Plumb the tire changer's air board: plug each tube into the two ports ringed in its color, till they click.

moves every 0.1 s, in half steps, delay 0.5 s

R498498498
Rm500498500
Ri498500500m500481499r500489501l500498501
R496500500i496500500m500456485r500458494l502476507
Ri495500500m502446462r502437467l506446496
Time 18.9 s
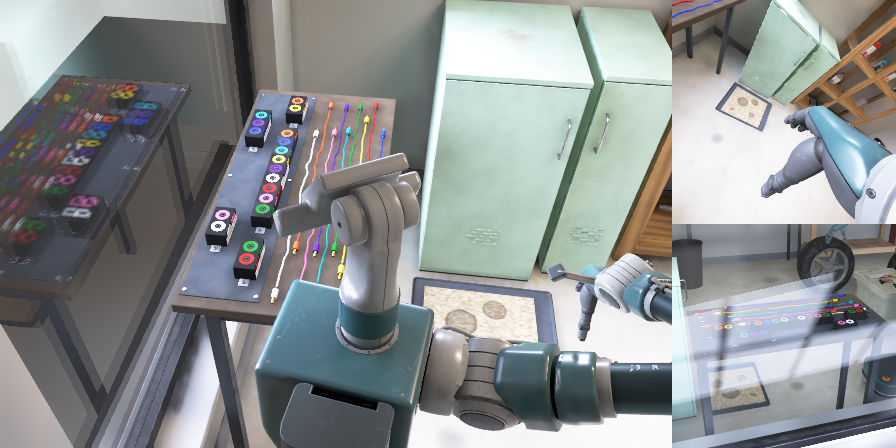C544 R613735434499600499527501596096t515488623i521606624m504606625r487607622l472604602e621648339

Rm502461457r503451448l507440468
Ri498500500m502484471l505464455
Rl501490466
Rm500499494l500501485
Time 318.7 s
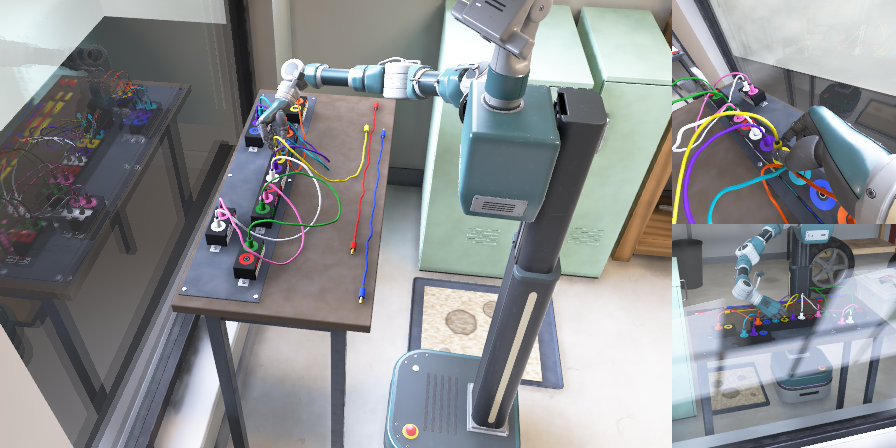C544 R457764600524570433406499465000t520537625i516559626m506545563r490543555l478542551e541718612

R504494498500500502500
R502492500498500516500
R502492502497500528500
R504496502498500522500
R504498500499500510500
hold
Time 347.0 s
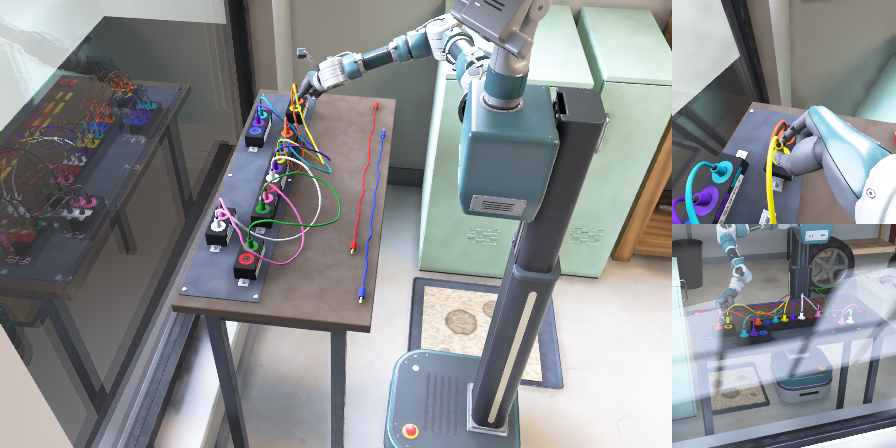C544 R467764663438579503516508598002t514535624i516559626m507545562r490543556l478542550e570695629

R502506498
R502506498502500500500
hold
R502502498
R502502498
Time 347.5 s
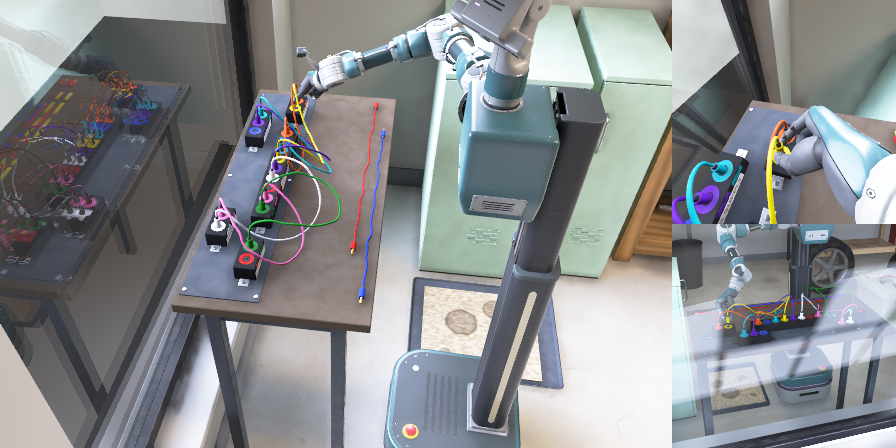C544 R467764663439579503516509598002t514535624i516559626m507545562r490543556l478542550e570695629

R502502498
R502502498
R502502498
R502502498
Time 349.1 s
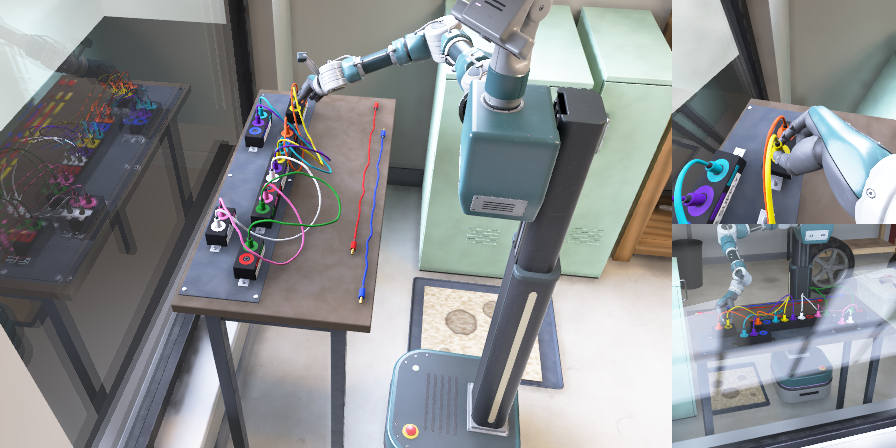C544 R467767663438579504516508598001t516536624i519558626m507545562r490543556l478542550e569697628

hold
Rt505527488i505473487
R501498494500500498500t505529487i505471486
R503498494i506470485
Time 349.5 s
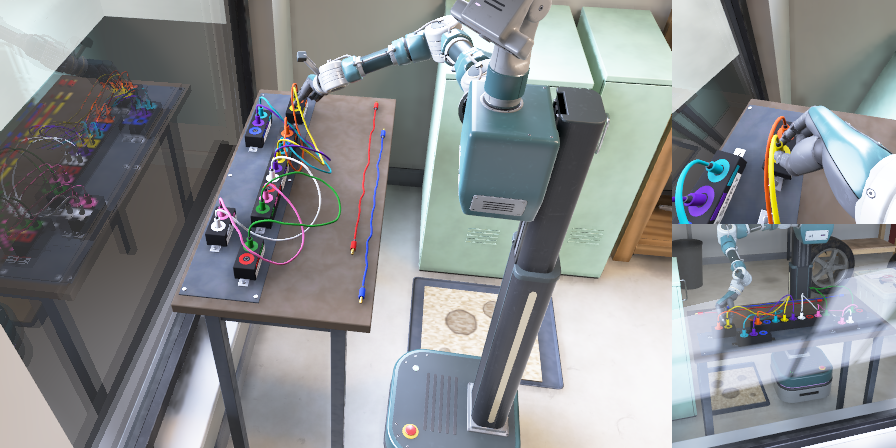C544 R467767663438579504516508598001t514536624i516558626m507545562r490543556l478542550e569697628

R502500496
R502502498
R502504496
R502506496
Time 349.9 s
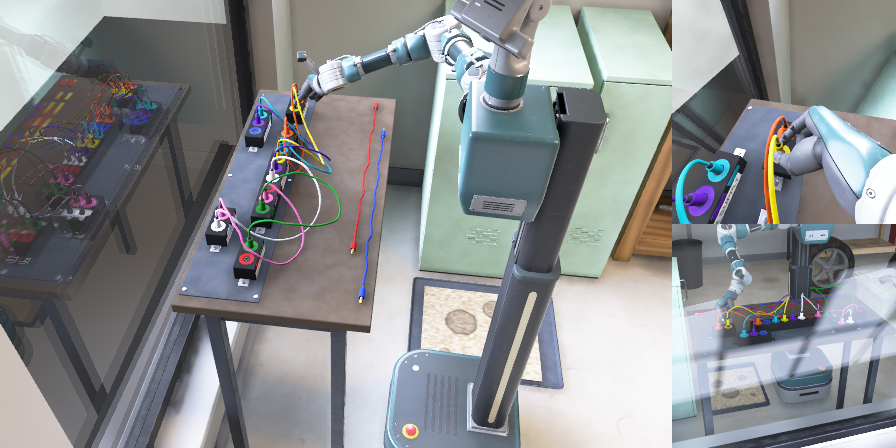C544 R467767663438579504516508598001t514536624i516558626m507545562r490543556l478542550e569697628

R502508496
R502510496
R502512496
R502514496
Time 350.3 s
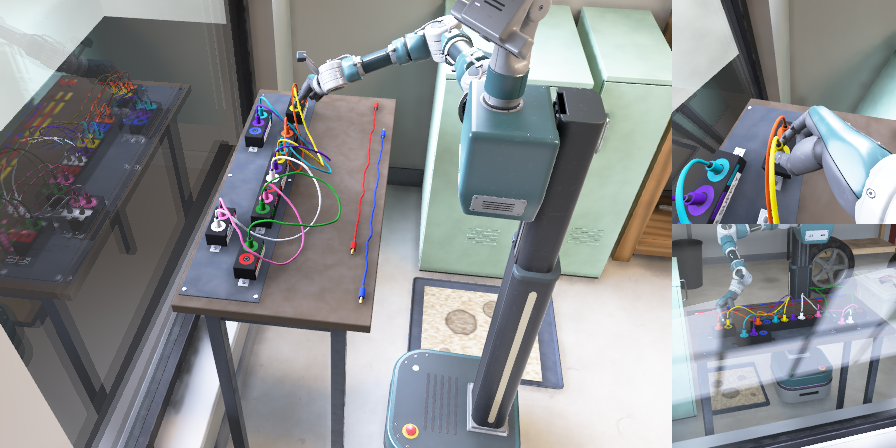C544 R467767663439579504516508598001t514536624i516558626m507545562r490543556l478542550e569697628

R502514496
R502512496
R502512496
hold
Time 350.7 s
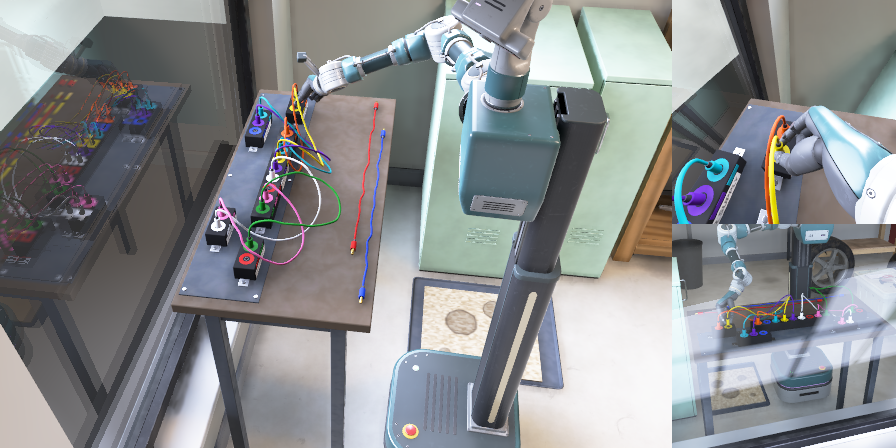C544 R467767663439579504516508598001t515536624i516558626m507545562r490543556l478542550e569697628

hold
R499514494t504534483i507466482
R499516494t505537479i508463478
R499520494t505538479
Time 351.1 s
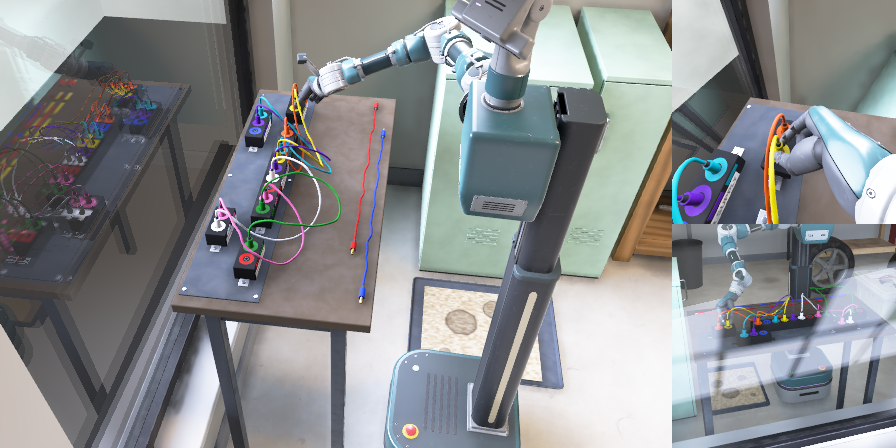C544 R467768663439579504516508598001t515536624i516558626m507545562r490543556l478542550e569697628

R499522494i508462477
R499526494
R499530494i508461476
R499534494
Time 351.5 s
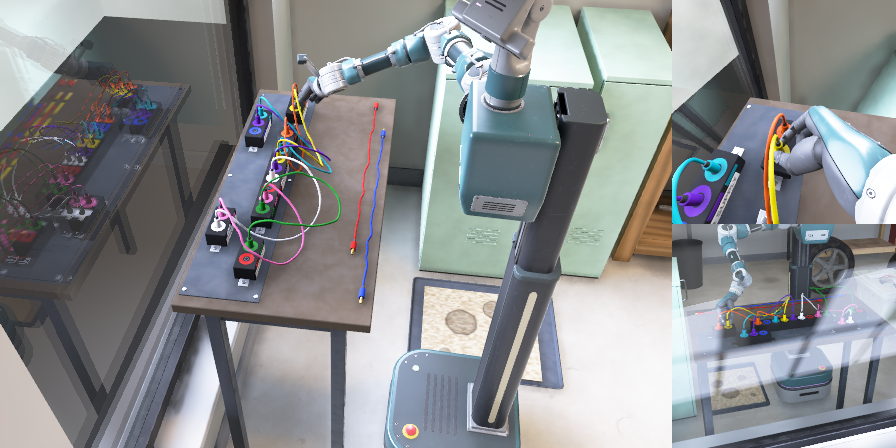C544 R467768663438579504516508598000t516536624i516558626m507545562r490543556l478542550e569697628

R497536494
hold
hold
R499516494t503530486i505470484
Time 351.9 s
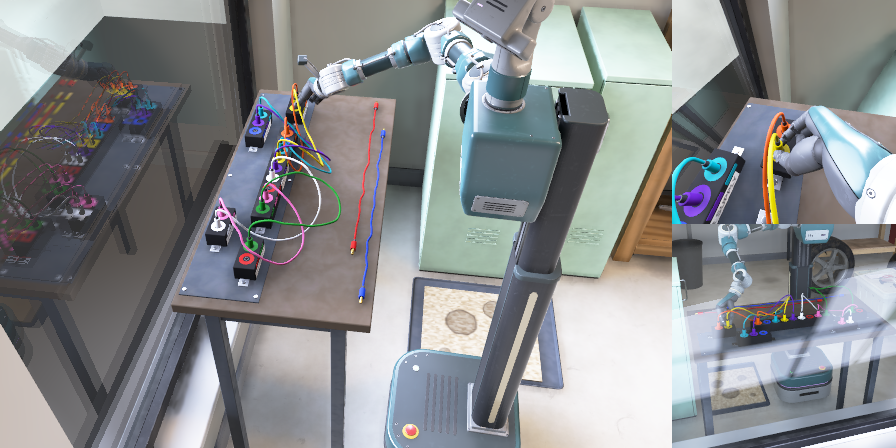C544 R467769663438578504516507598000t516537623i516558626m507545562r490543556l478542550e568698628

R502502496t501511496i501489496
R502500496t500499500i500501500
R502498496t500499500i500501500
R501496494500500500500t501499500i500502500
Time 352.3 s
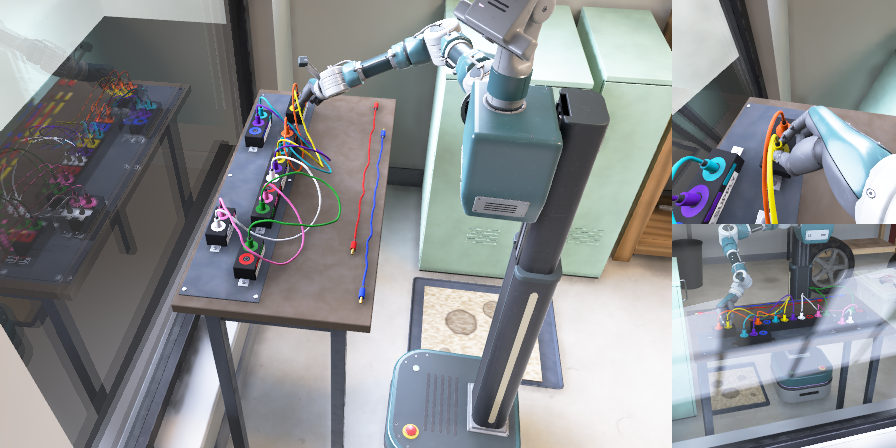C544 R467770663438578505517507598000t516536624i517557625m507545562r490543556l478542550e568699628

R502494496t501499500i500502500
R506486495t500497500i499503500
R510474497
R520458496m500500501
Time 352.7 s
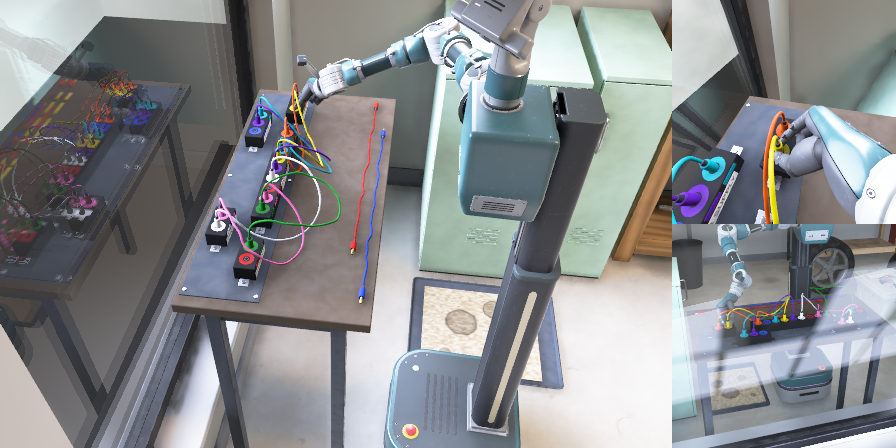C544 R467770663439579504516508598003t515534624i517558625m507545562r490543556l478542550e569698628

R526446497m500500502r500499502l500499501
R520436498500494496500m500498507r500498506l501498505
R506426499499488488500m500499505r500499505l501497505
R498410500499474474500m499499507l501498505
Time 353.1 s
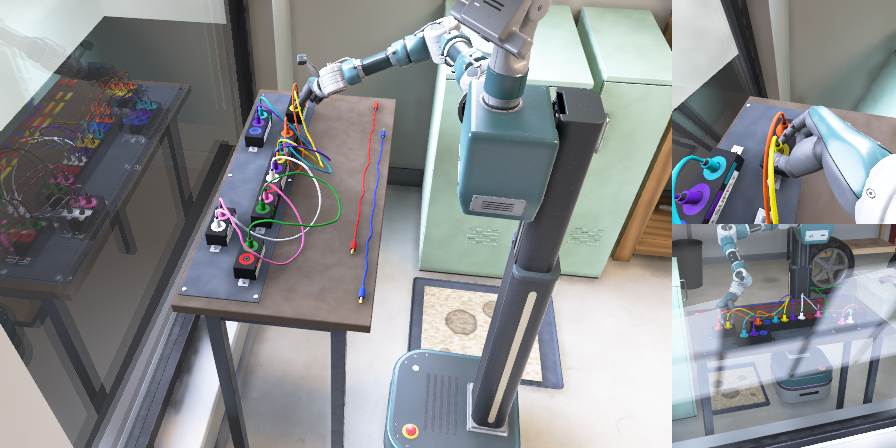C544 R468768663439579504516508598007t516531624i516562626m507545562r490543556l478542550e569697628

R500396502502462462500m499500505r501498503l500500503
R523400508506452453500m500500505r500498503l500501503
R548420513507448451500m500500502r500499503l500500502
R568454519511448453500m500500502
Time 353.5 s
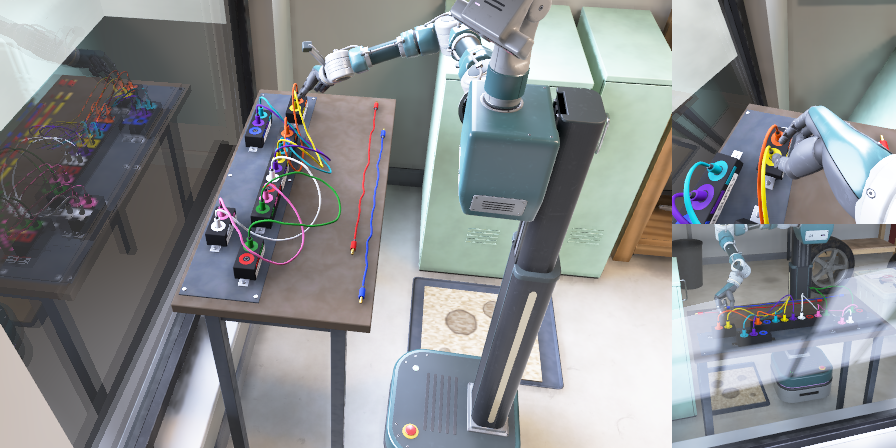C544 R472757663440580502514508599008t516530624i516563626m507544567r490541560l478540554e575693630

R579480523516448454500m500500501r500501501l501500501
R585496522522448454500r500501501l501500501
R584498520526448455500
R584500516530448459500r500500501
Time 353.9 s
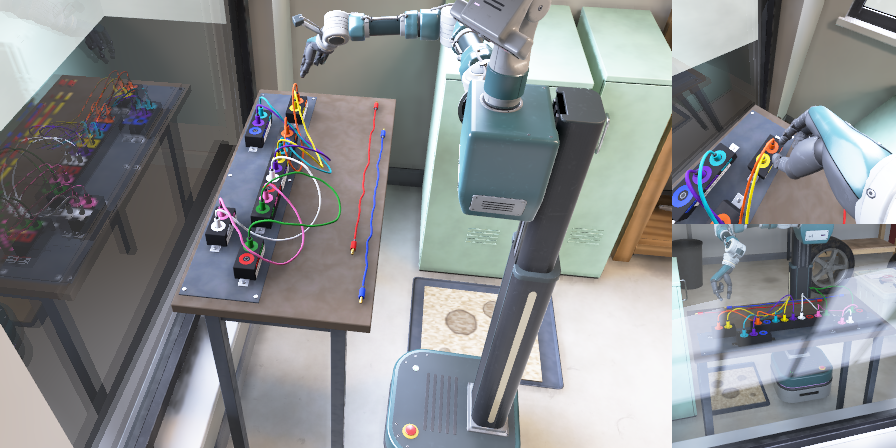C544 R474739664465593491489505599008t516530624i516563626m506543573r490539564l478540558e577688630

R584500516533448463500
R586500518535446464500
R588500518537446468500e579478484
R592504515539448472500e590476475
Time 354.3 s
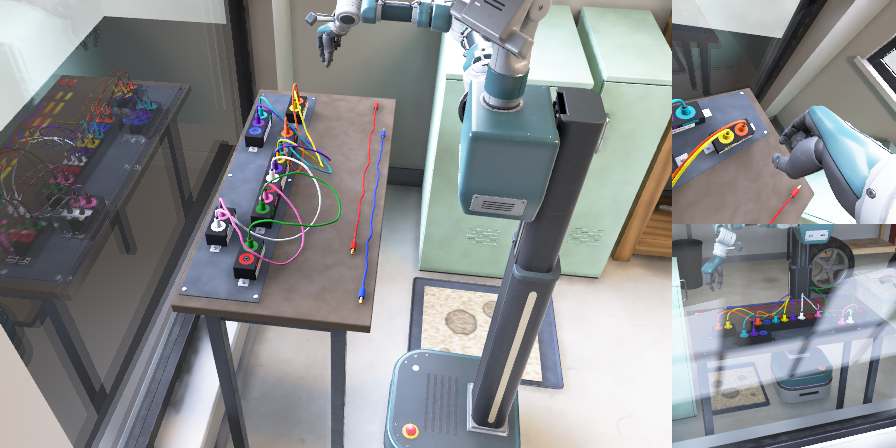C544 R491735669499600496455503589008t516530624i516563626m506543574r490540565l479539560e584685630

R590514515542448476500e591472469
R578544513544448480500e574474471
R559578508545448484500e546486479
R536606501539454488500e519504492
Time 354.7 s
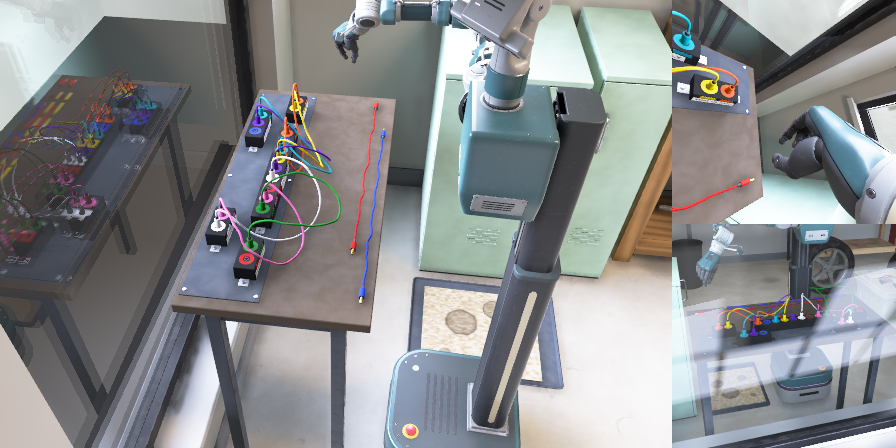C544 R509735674521595523426500567008t516530624i516563626m506543574r490540566l479539560e596681629

R518616496531462491500e491526507
R504606496520478496500e473534515
R500588496508490499500e464530518
R502570496e465524515
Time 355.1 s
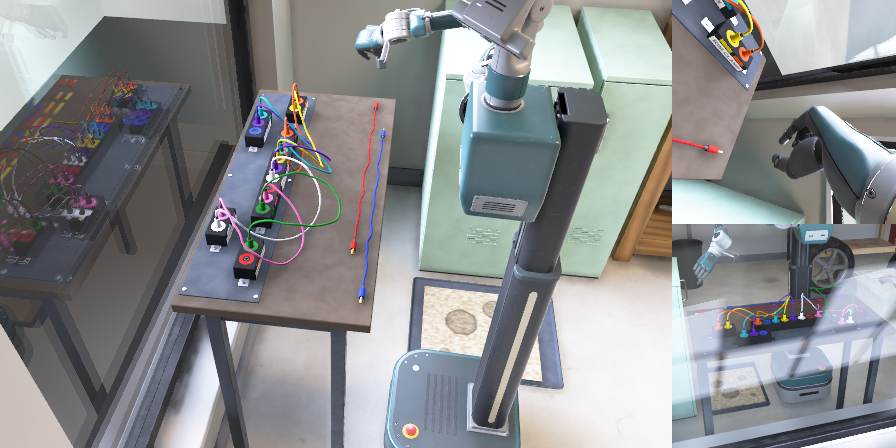C544 R526740679520579558407498536008t516530624i516563626m506543574r490540566l479539560e614676623

R500548498
R500526498
hold
hold
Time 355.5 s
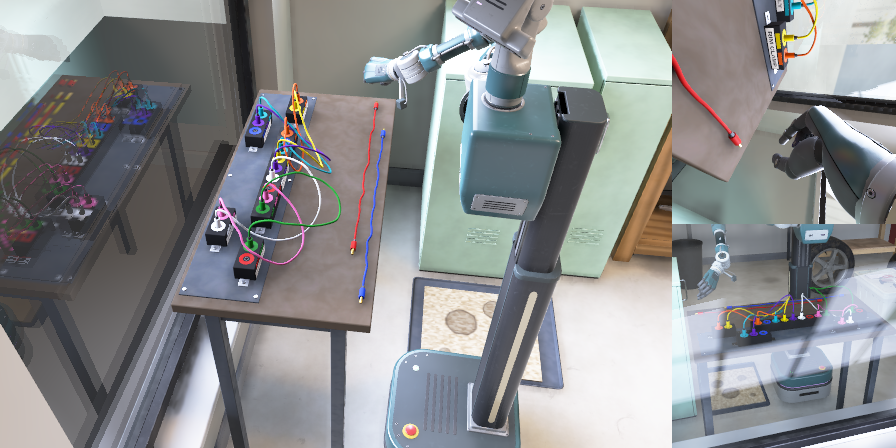C544 R529761679509565575401498514008t516530624i516563626m506543574r490540566l479539560e614679623

hold
R502516496
R501534492
R499540492500498500500
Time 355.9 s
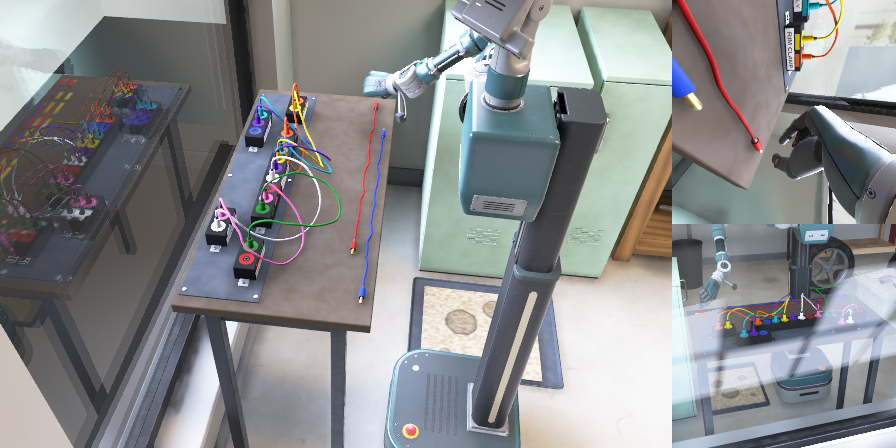C544 R529771679509565575401498513008t516530624i516563626m506543574r490540566l479539560e609682626

R500534496
R502528498
R502522498
R502516496
R500512498
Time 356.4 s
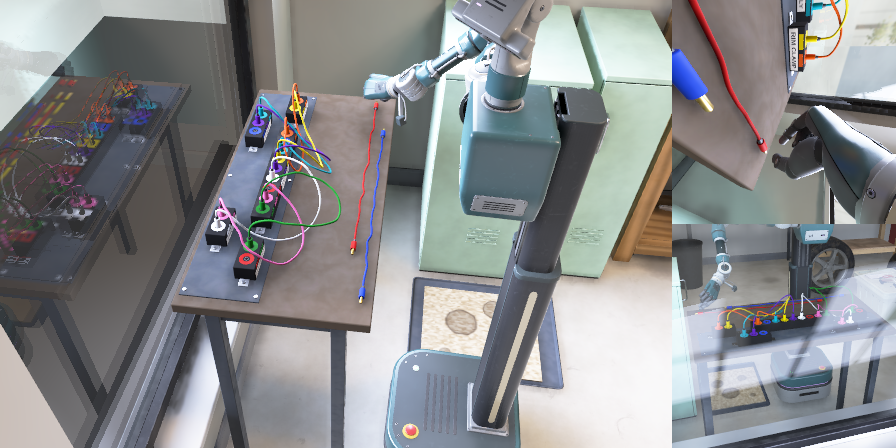C544 R529774679509565575401498513008t516530624i516563626m506543574r490540566l479539560e606683626

R502510498
Rt501500501i500501500
R502510500498500500500i500501500
Rt502500501
